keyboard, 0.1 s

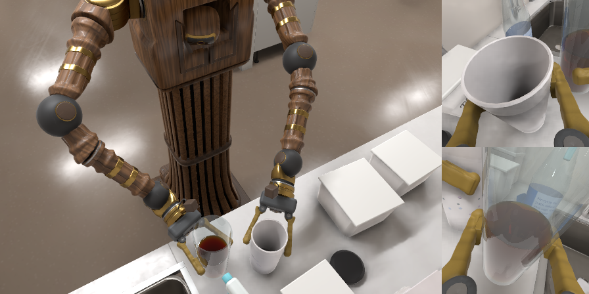R -15 830 325, 71 22 -67, -68 0 -73, 82. L 113 801 339, -28 38 -88, -95 -1 31, 84. Camera 915, 0 78 62, 100 0 0

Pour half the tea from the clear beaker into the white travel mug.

R> r7 s5 k1 e2 j1 x27 L> x28
